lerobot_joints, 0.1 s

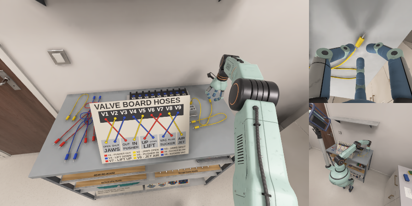R joints 21 58 43 3 71 78, 628 -243 911, 1 0 -100, -17 -99 0, 27, tips 0 -22 146, 19 11 146, -19 11 146. Torso joints 275. Base. Camera 52 202 1524, 67 -7 -74, -10 -99 0
{"j1.pos": 20.8, "j2.pos": 58.3, "j3.pos": 43.4, "j4.pos": 3.1, "j5.pos": 70.6, "j6.pos": 77.9, "grip.pos": 19, "thumb_x.pos": 0.0, "thumb_y.pos": -21.8, "thumb_z.pos": 146.3, "index_x.pos": 18.7, "index_y.pos": 10.7, "index_z.pos": 146.3, "middle_x.pos": -18.8, "middle_y.pos": 10.6, "middle_z.pos": 146.3, "t1.pos": 274.8, "forward.pos": 0.0, "left.pos": 0.0, "turn_left.pos": 0.0}

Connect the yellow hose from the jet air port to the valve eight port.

{"j1.pos": 20.7, "j2.pos": 59.7, "j3.pos": 42.4, "j4.pos": 3.1, "j5.pos": 70.2, "j6.pos": 77.8, "grip.pos": 19, "thumb_x.pos": 0.0, "thumb_y.pos": -22.4, "thumb_z.pos": 146.0, "index_x.pos": 19.3, "index_y.pos": 10.5, "index_z.pos": 146.2, "middle_x.pos": -18.7, "middle_y.pos": 11.4, "middle_z.pos": 146.1, "t1.pos": 274.8, "forward.pos": -0.2, "left.pos": 0.1, "turn_left.pos": 0.0}
